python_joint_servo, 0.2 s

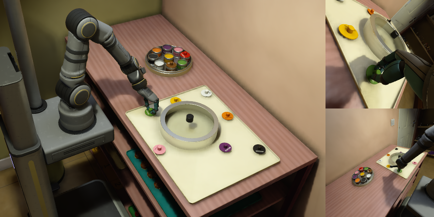R joints -15 7 -6 142 -64 40 129, 366 -52 25, 0 0 -100, 40 -91 0, 11, tips 13 26 104, 18 49 105, 3 50 105. Torso joints 525. Base. Camera -244 -1098 1141, 40 62 -67, 86 -50 5
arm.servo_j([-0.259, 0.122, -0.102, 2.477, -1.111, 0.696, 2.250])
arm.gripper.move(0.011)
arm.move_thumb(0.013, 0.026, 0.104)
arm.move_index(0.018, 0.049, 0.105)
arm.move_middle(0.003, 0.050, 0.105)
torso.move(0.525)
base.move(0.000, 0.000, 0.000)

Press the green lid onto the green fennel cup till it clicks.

arm.servo_j([-0.255, 0.076, -0.098, 2.470, -1.063, 0.724, 2.183])
arm.gripper.move(0.000)
arm.move_thumb(0.014, 0.037, 0.101)
arm.move_index(0.017, 0.045, 0.103)
arm.move_middle(0.003, 0.047, 0.104)
